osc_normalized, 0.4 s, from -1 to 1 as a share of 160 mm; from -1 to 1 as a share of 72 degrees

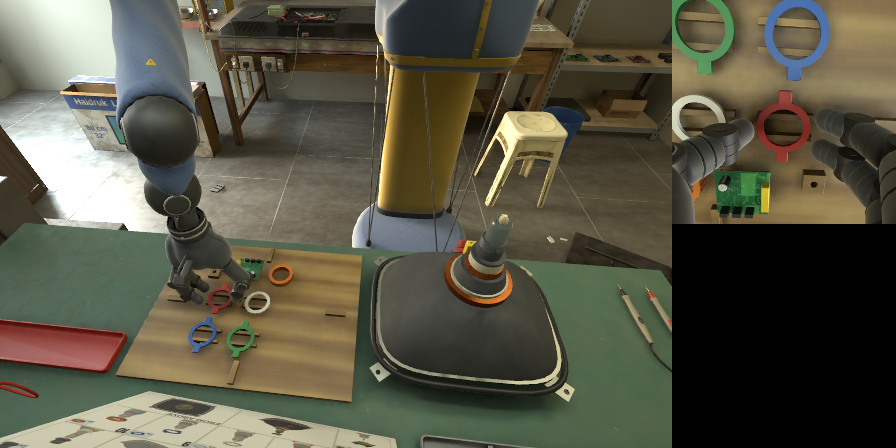R 837 -503 40, -1 -1 -100, -1 -100 1, 51, tips 0 -38 176, 15 36 178, -15 36 178. Base. Camera 1207 -216 625, -71 -9 -70, -11 99 -1

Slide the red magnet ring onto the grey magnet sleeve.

[-0.003, 0.002, -0.054, -0.002, -0.001, 0.000, 0.32, 0.000, 0.000, 0.000, 0.000, 0.000, 0.000, 0.000, 0.000, 0.000, 0.000, 0.000, 0.000]
